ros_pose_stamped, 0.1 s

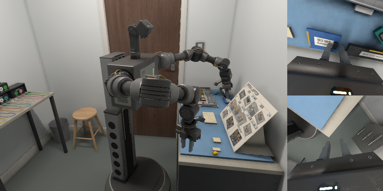R 454 -258 905, 0 0 -100, 93 -36 0, 31. L 596 592 850, 20 5 -98, -27 96 -1, 27. Base. Camera 597 -988 1509, -41 82 -40, 90 44 -4
right_pose: {position: {x: 0.4535, y: -0.2584, z: 0.9045}, orientation: {x: 0.826, y: 0.564, z: 0.002, w: 0.001}}
right_gripper: {position: 0.0312}
left_pose: {position: {x: 0.5956, y: 0.5916, z: 0.8505}, orientation: {x: -0.133, y: 0.986, z: 0.011, w: 0.102}}
left_gripper: {position: 0.0267}
base: {forward: 0.0000, left: 0.0000, turn_left: 0.000}

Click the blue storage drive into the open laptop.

left_pose: {position: {x: 0.5957, y: 0.5918, z: 0.8453}, orientation: {x: -0.134, y: 0.986, z: 0.011, w: 0.102}}
